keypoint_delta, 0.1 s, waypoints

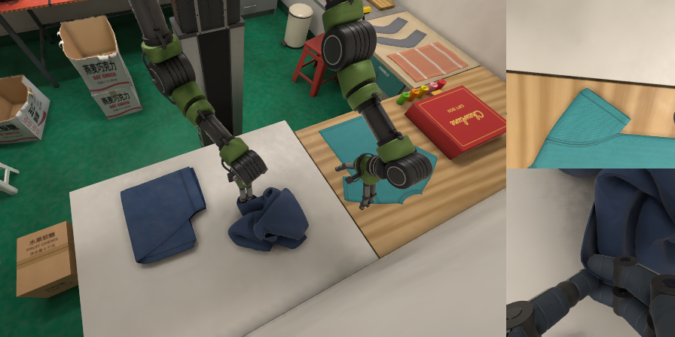R 5 781 340, 7 98 -18, 35 -20 -91, 0, tips 0 -3 144, 12 6 145, -12 5 145. L 366 701 344, 0 100 0, -43 0 90, 126, tips 0 75 145, 12 -74 147, -12 -74 147. Base. Camera 865, 4 87 50, 100 -5 0

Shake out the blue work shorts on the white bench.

R505471503513495470513490472t500527481i500478488m500479488 L500500500500500500500500500 B500500500
